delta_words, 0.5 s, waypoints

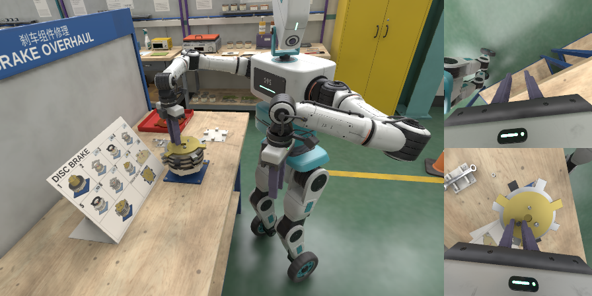R -227 547 927, 1 100 0, 71 -1 -70, 20. L 132 519 569, 0 100 0, -52 0 -85, 36. Base. Camera 707, -3 54 84, 100 6 0

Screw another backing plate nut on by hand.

R right 0 ccw 2 close 20 L right 0 B500500500
